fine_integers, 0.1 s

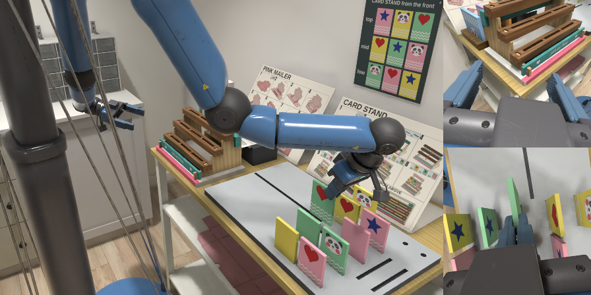R 434 -454 155, 5 49 -87, 99 -10 0, 7. L 304 375 119, 65 -71 -25, -76 -62 -19, 94. Base. Camera -253 -914 666, 54 72 -44, 80 -61 -1
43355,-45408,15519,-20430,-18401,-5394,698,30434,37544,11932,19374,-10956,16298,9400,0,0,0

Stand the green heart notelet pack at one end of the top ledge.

43546,-40733,17768,-20518,-18628,-5659,441,30425,37602,11910,19368,-10949,16301,9400,-2,0,-1
